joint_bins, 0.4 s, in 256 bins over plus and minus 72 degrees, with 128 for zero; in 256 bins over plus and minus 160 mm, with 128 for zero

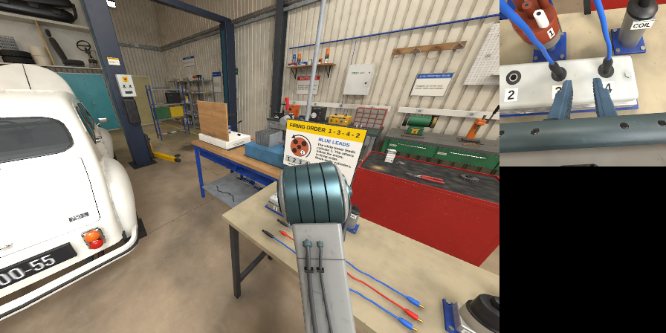R joints -20 24 -37 112 -45 14 75, 615 -192 141, 50 -49 -71, -70 -71 -1, 26. Torso joints 431. Base. Camera 16 147 655, 90 -3 -43, -4 -100 0

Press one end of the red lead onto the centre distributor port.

136 130 127 130 127 119 124 61 128 128 128 128
